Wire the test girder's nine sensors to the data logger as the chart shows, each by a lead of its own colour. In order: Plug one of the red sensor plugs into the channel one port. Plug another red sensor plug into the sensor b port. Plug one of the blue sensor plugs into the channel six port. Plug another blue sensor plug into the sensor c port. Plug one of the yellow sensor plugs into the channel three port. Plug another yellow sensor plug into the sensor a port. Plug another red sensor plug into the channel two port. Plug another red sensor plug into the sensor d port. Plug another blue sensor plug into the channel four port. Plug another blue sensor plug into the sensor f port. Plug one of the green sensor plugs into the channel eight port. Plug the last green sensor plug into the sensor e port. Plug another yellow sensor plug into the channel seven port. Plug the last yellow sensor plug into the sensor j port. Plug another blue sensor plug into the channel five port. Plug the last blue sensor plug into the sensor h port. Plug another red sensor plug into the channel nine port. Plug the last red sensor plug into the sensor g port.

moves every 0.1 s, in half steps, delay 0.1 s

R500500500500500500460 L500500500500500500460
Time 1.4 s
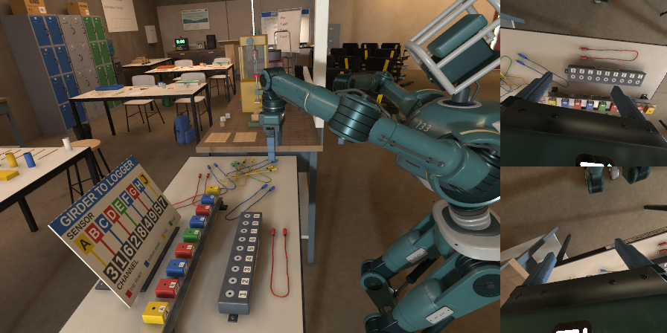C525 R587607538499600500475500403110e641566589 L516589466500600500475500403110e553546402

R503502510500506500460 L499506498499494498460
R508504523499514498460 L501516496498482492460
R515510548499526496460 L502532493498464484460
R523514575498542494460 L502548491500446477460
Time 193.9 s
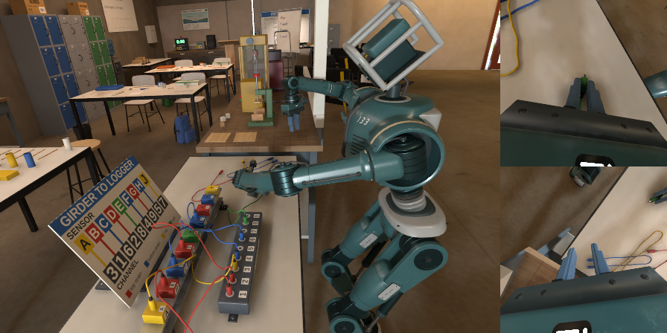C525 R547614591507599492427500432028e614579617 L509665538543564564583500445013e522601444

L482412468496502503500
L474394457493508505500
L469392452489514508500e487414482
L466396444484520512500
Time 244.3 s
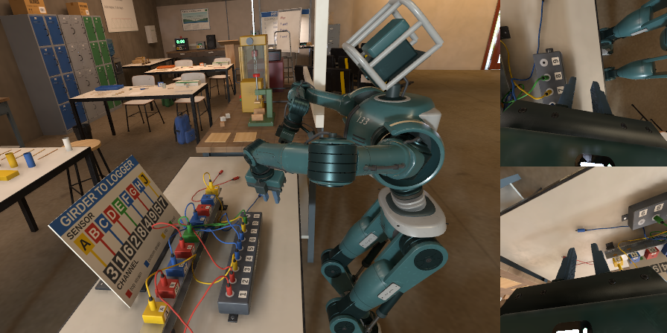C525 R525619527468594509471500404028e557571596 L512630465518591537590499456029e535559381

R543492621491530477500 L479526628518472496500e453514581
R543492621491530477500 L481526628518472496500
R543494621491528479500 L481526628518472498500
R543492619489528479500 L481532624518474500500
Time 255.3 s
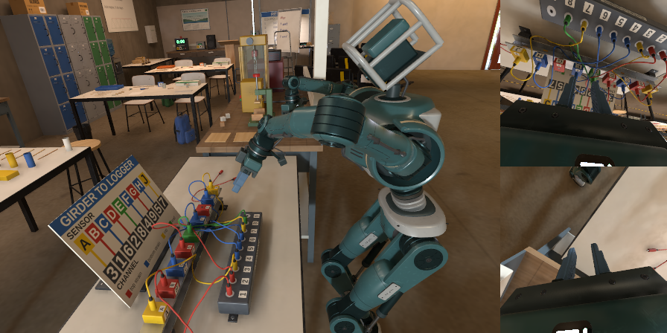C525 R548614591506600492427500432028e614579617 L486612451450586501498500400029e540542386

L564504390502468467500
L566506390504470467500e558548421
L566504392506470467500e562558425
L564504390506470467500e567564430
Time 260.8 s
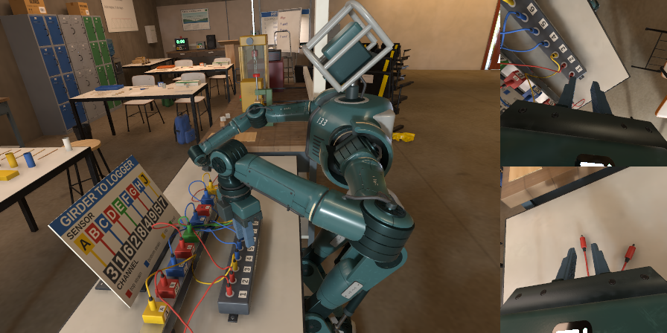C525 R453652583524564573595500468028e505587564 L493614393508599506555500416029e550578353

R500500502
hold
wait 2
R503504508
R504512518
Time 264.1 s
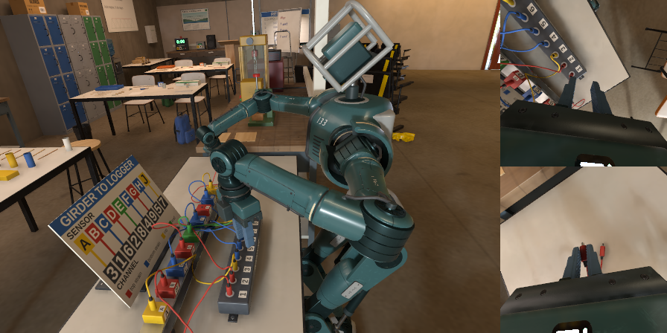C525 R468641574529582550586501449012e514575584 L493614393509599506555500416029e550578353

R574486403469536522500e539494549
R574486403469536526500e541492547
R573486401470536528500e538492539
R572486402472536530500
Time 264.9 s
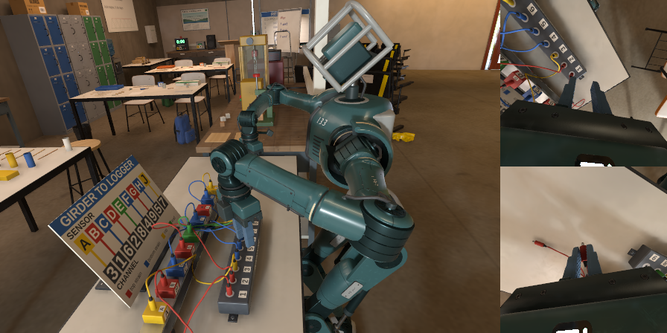C525 R500634532501600502549502413012e528572600 L493614393509599506555500416029e550578353

R544490393483538539500
R517496389486538542500
R487504389487538542500e415492362
R461512392491536542500e427500344
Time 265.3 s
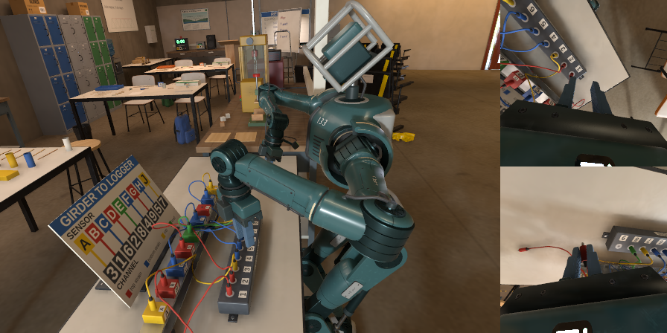C525 R509632509470595495522502402012e515570586 L493614393508599505555500416029e550578353

R442520399495534541500e445514348
R433532406499532538500e464526355
R440544427500526530500e481532388
R456554459500516518500e493536432
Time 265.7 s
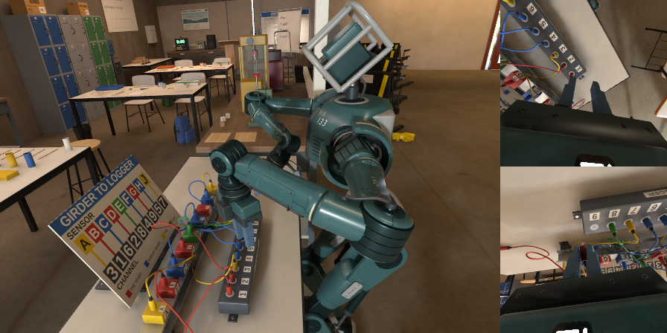C525 R498637486442582504495501400012e503573552 L493614393509599505555500416029e550578353

R474548485e498532472
R488530498500502502500e499516492
R494514501
hold
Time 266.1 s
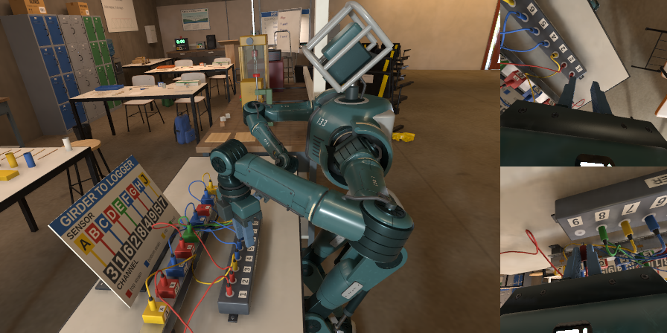C525 R491646480436576508488500401012e502579543 L493614393508599505555500416029e550578353

hold
hold
hold
hold
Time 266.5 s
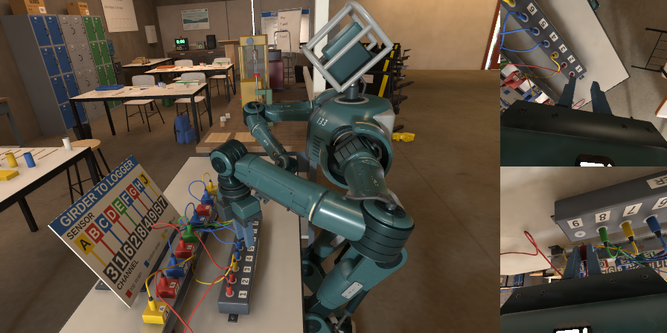C525 R491646480436576508488500401012e502579543 L493614393508599506555500416029e550578353

R501512504
R499524506
R499522504
R500514502
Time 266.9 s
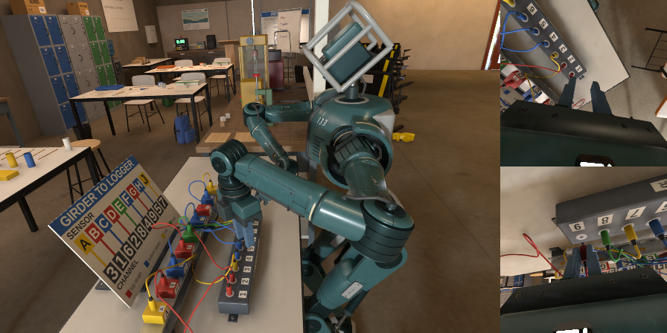C525 R491649481436577508488500401012e502581543 L493614393508599506555500416029e550578353

R500512500
R502516500
R502520502
R503524504
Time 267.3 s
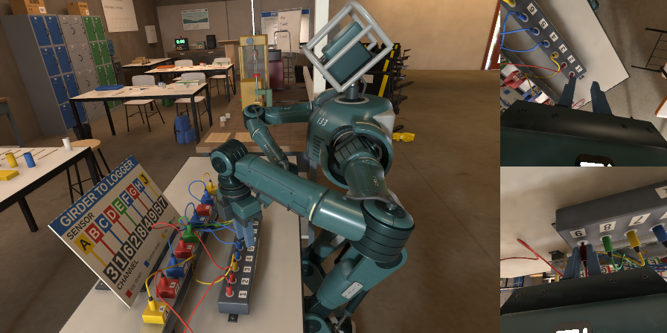C525 R491652481436576508488500401012e502583543 L493614393508599506555500416029e550578353

R503524504
R503526504
hold
hold
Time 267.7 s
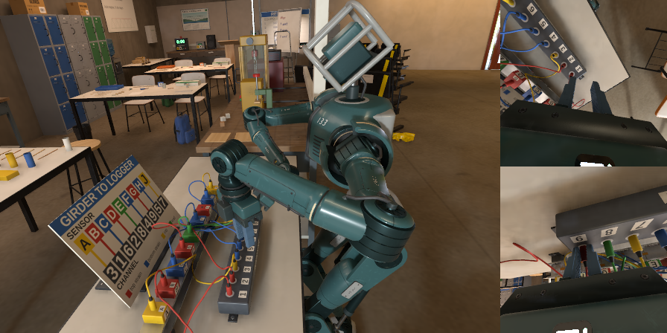C525 R491654481434575508488500401012e502584542 L493614393508599506555500416029e550578353

hold
R503512504
R500506502
R500500502
R500496502
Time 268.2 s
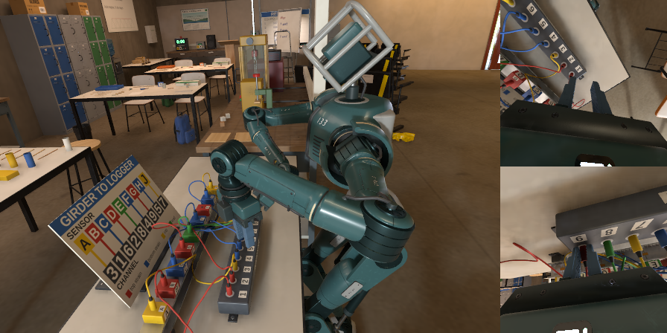C525 R491654481435576508488500401012e502584542 L493614393509599506555500416029e550578353

hold
R500496502500500500500
hold
hold
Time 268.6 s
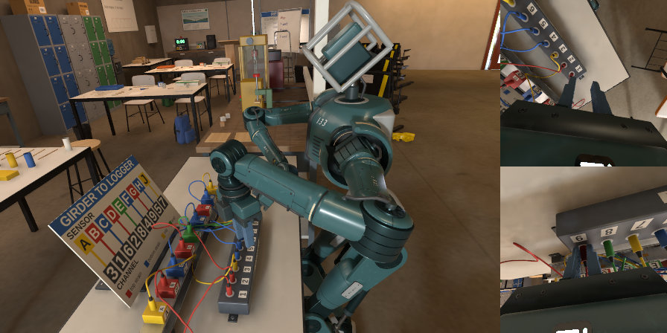C525 R491654481436577508488500401012e502584543 L493614393509599506555500416029e550578353

R500500500500500500500
hold
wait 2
R500500500500500500516
hold
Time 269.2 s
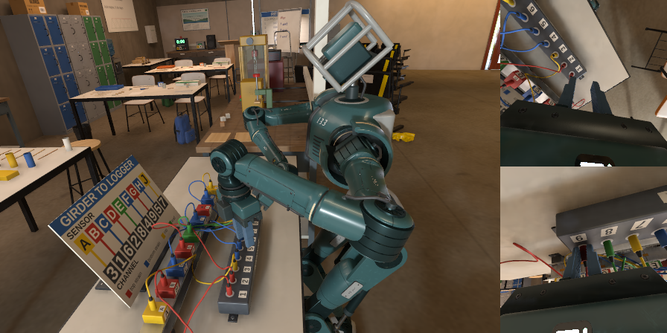C525 R491654481437577507488500401014e502584543 L493614393508599506555500416029e550578353

hold
hold
R504494501
R514476500
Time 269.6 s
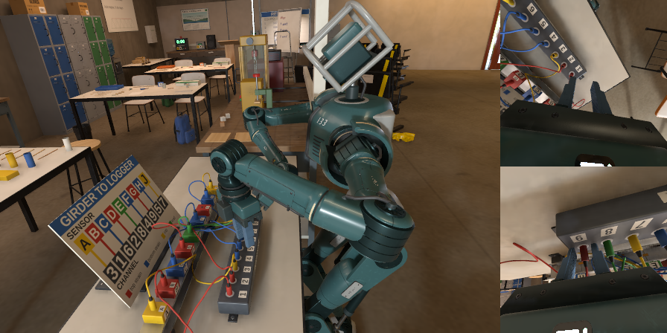C525 R491653481437577507488500401028e502584543 L493614393509599506555500416029e550578353

R526450497
R536420495
R534402501502498498500e501446506
R516398516501488490500e506436544
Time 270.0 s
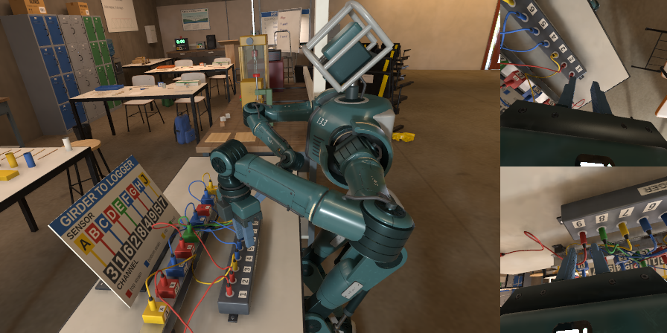C525 R497640480437577507489500401028e502580543 L493614393509599506555500416029e550578353

R499418538499474480500
R488462564501458466500
R485500583506448455500
R483518587510444452500
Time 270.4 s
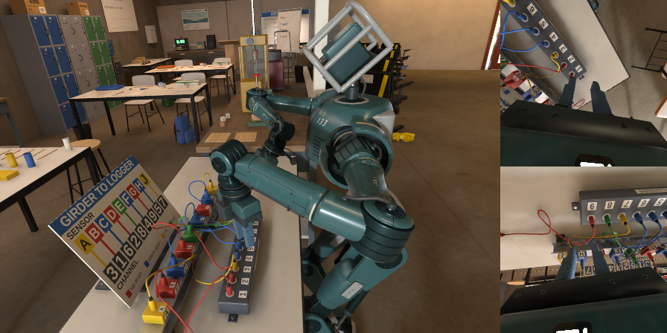C525 R497627491453588495513501401028e505570563 L493614393508599506555500416029e550578353

R481522587514442454500
R481522587520442457500
R481520587525442458500
R481520587529442462500
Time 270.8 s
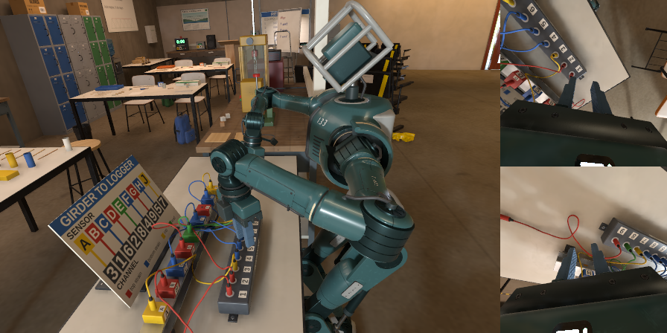C525 R493631510489599494554501416028e516573587 L493614393508599506555500416029e550578353

R479522588534442465500
R479522588538442469500
R479520586541442472500
R479518586543442478500e484482472
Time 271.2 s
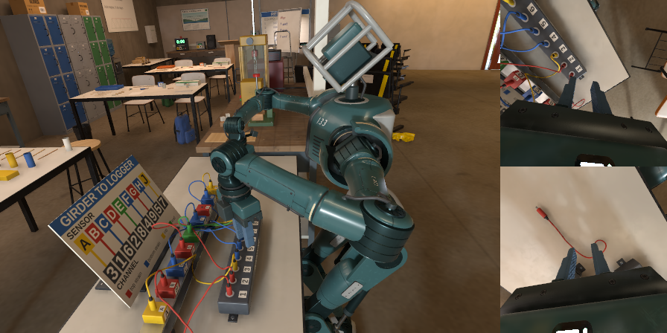C525 R488635529512597520585500447028e516574587 L493614393508599506555500416029e550578353

R479524586546442484500e486470472
R477534586545444490500e489480477
R480546573539452493500
R488558548526470497500
